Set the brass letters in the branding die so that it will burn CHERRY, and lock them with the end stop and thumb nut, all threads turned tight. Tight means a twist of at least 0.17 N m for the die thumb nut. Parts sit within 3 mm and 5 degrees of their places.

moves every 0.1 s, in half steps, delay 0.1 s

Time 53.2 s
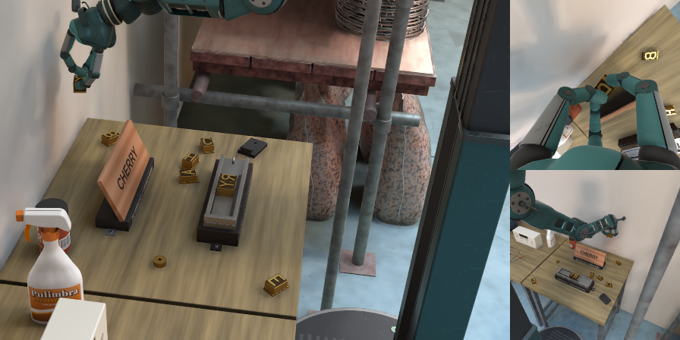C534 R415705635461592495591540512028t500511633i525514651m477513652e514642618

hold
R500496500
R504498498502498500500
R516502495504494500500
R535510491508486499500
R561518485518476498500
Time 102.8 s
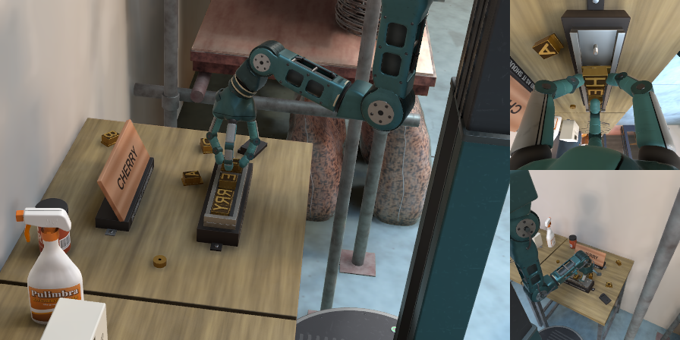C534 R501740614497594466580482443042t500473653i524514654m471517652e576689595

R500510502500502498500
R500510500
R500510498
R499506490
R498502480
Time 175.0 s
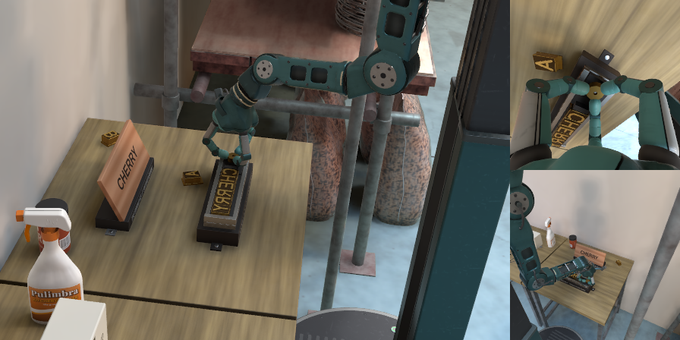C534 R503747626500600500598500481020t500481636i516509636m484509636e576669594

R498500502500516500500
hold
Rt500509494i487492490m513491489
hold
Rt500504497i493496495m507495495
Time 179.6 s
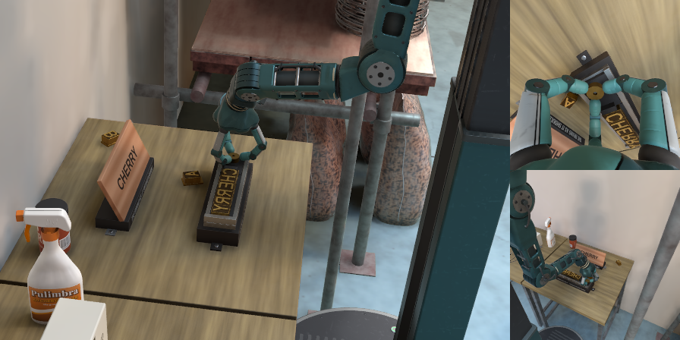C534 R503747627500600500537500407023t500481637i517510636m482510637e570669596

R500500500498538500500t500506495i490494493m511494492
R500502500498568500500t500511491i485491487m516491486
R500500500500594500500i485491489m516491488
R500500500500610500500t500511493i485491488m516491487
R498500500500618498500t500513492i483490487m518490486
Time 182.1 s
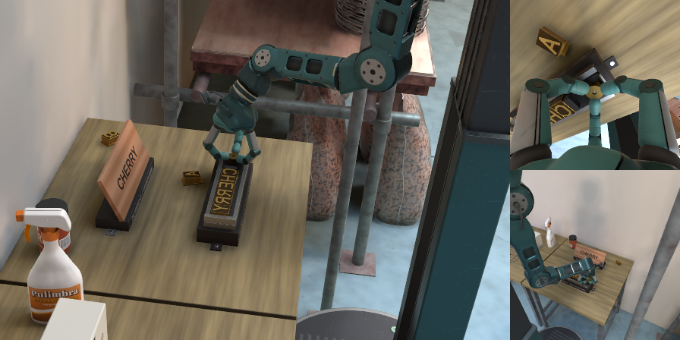C534 R503747627501600499599500516020t500481636i516509635m484509636e574669596

R496500500502528502500i486491490m516490487
R496500500500510500500t500512492i486491489m516490486
Ri486491489m516490486
Ri486491490m516490487
Rt500508495i490493493m512492491
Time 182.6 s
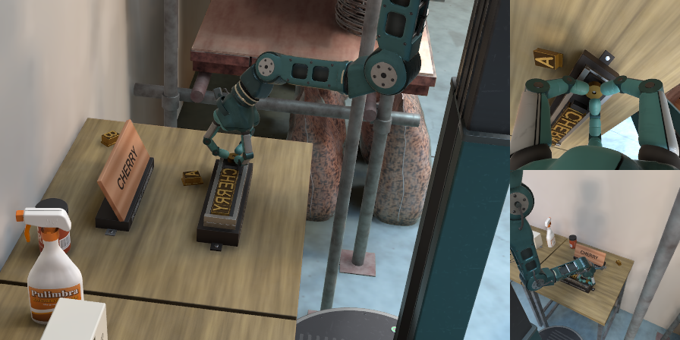C534 R503747627499600499600501497020t500481636i516509635m484509637e575669595

Rt500503498i496497498m505497497
R498502500502498498500t500499500i501500500m499500500
R498502500502496498500t500498500
R498502500500492498500t500497500i502501500m498501500
R498502500500478498500t500497500i502501500m498501500
R500502500500458500500t500497500i504502500m496502500
R500502500500434500500
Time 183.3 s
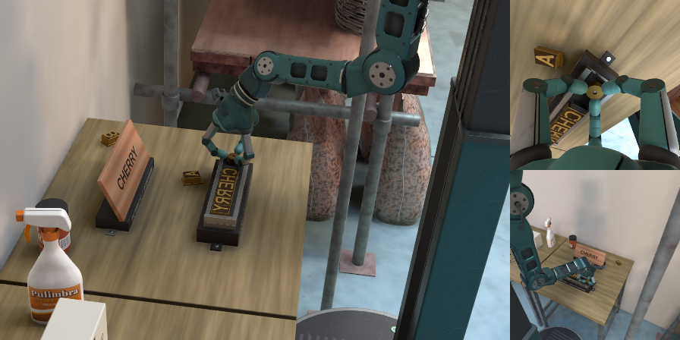C534 R503747626500600500600500509025t500478636i518510635m482510637e574669596

R500502500500416500500
R500502500500408500500i501501501
R500502502500410500500t500499501
R500502502500432500500
R500502500500456498500
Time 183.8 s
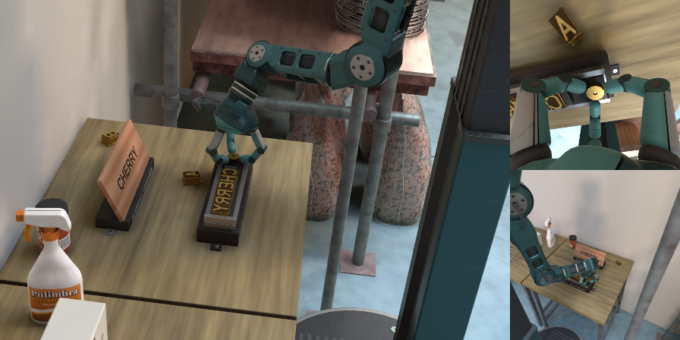C534 R503747626499600500567500575031t500476636i521512636m479512637e564668603

R500502500500478498500
R500500500
hold
hold
Rt500505500i496498501m505497500
R502502498500502500500
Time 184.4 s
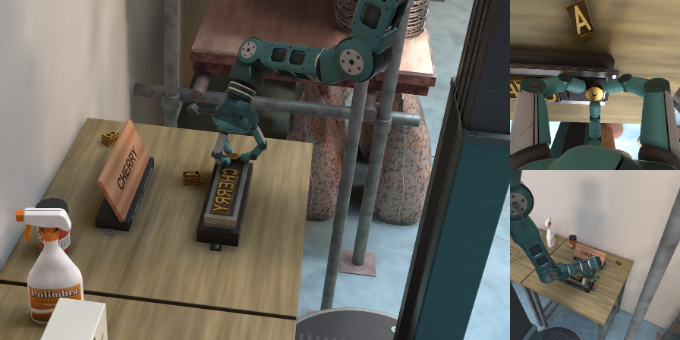C534 R502747627500600500556500583031t500476637i521512636m479512637e562668604

R502500500500504500500t500505500i496498500
R502500500500506500500t500504500i495497500
R500500500500516500500t500502498i495497497m505497497
R500500500500532500500t500509493i486492489m514492489
R500502500500560500500t500516488i478487480m522487480
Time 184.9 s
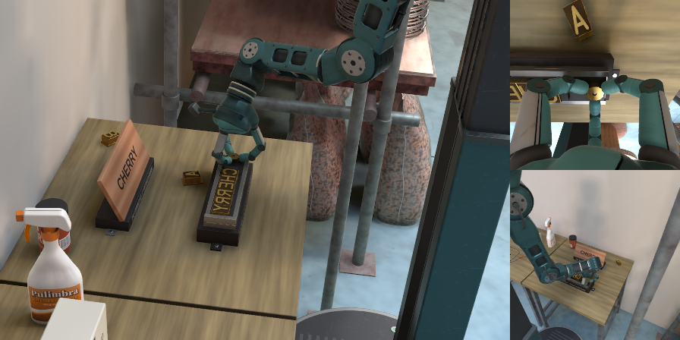C534 R503748627500600500563500577022t500480636i516510637m483510637e564668602

R500500500500584500500t500518486i476486477m524486477
R500498500502596500500t500517487i477487479m524486478
R500500500502594500500
R500498500502574502500
R500498500500550502500
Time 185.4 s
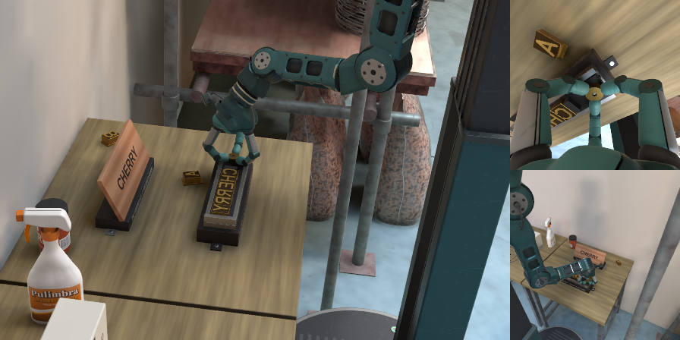C534 R503748626501600500599499514020t500481635i516509636m484509636e574669596

R498498500500526502500
hold
R498498500502504500500
Rt500517487i477487480m523487479
R498498502500504500500
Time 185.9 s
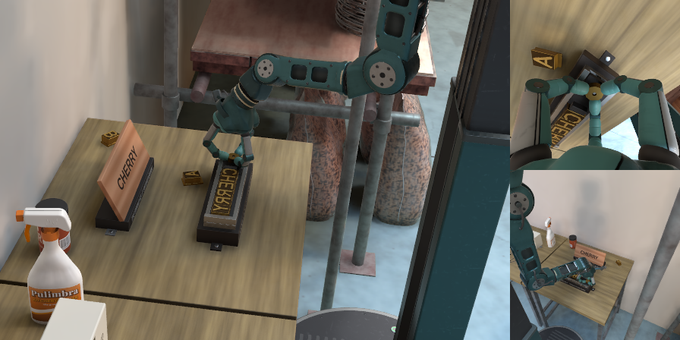C534 R503748626500600500600500499020t500481636i516509636m484509636e575669595

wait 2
Rt500509494i488493491m513493491
Rt500499500i499500500m501500500
Ri501500500m499500500
Rt500498500i502501500m498501500
R498500500t500498500i502501500
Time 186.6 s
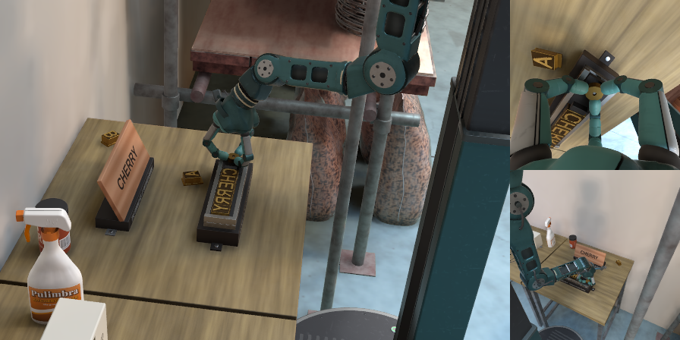C534 R503748627500600500600500498023t500480636i517510636m483510637e575669595

Rt500497500i502501500m498501500
Rt500492500i507504500m493504500
Rt500488503i511507503m486508502
Rt500487508i515509510m484509510
Rt500483515i512507513m488507513
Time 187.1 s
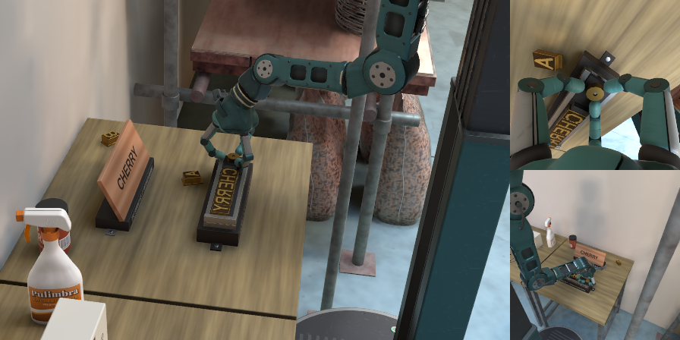C534 R503748626500600500600500497043t500470638i525514638m474515638e575669595

Rt500488513i510506511m492505512
Rt500492508i507504507m489506512
Rm484509512
Ri502501502m481511511
Rm479512509
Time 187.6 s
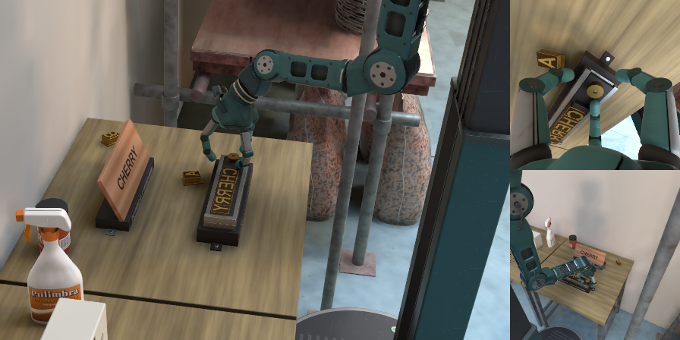C534 R502745627500600499600500497065t500455653i539523652m471517648e574669595

Rm478513507
Rm477513506
Rm476514505
R507522491m475514504
R507514489m474515504
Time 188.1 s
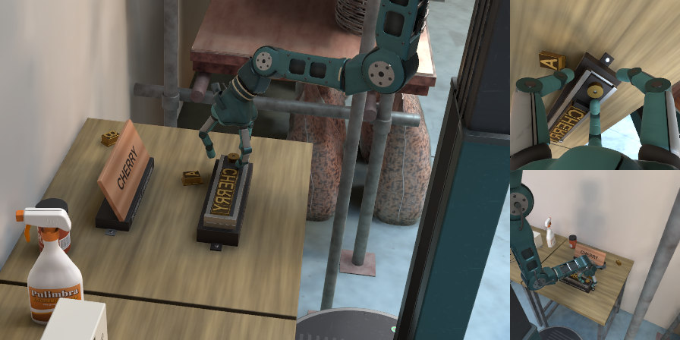C534 R502744628500600499600500497067t500455652i539523652m469518651e574669596

R509502487504494502500m473515503
R513488487506486504500m475514501
R517476489507474509500
R516466495509462513500m508495498
R519466494511454515500m516491498
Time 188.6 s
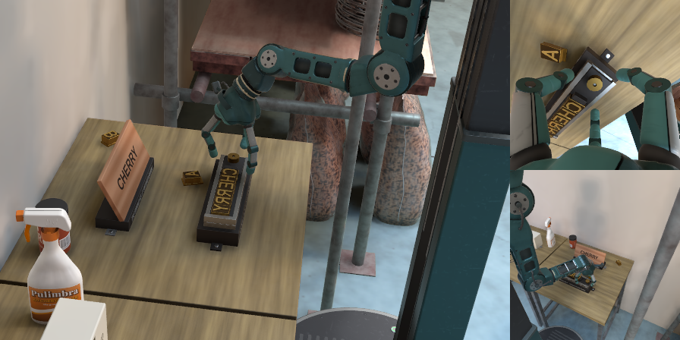C534 R504740626496600502599504511088t500455652i539523652m442533654e579669592

R517466493513450515500m517490498
R517468493513450515500
R517468493515450513500
R517470493517452511500m502499500
R517472493517454509500
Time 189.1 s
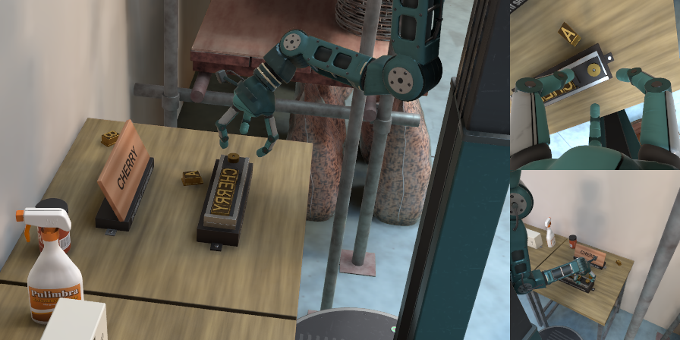C534 R508731624480598509583512555074t500455652i539523652m460523652e585668586

R513476493515462509500
R510482497511472507500
R504490498506484502500
R502498500502494500500
R500500500
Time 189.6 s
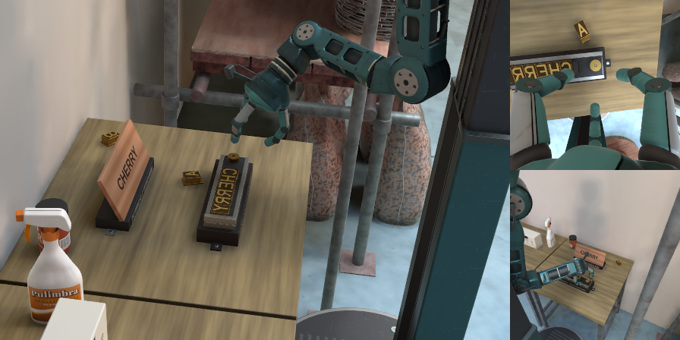C534 R511726623471595512565510575074t500455652i539523652m461523652e586667583

hold
hold
hold
hold
hold
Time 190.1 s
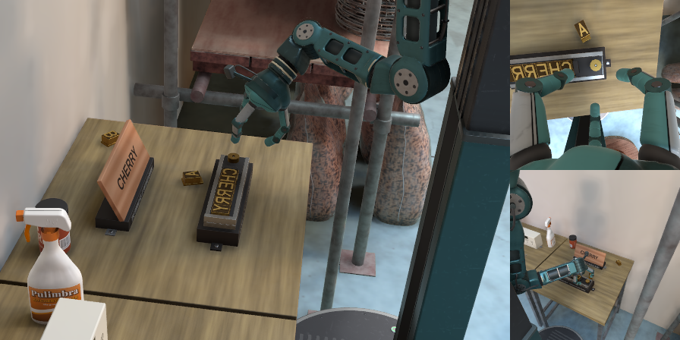C534 R511726623471595512565510575074t500455652i539523652m461523652e586667583

hold
hold
hold
hold
hold
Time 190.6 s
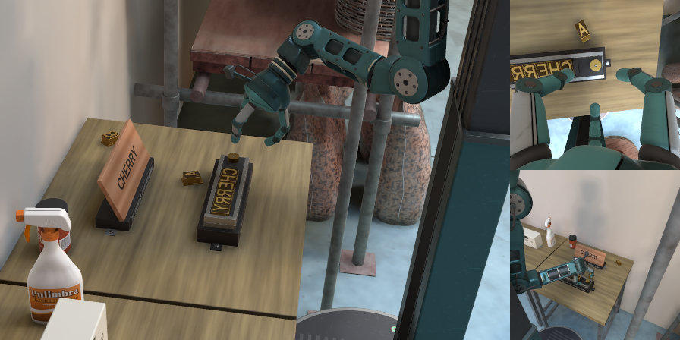C534 R511726623471595512565510575074t500455652i539523652m461523652e586667583

done
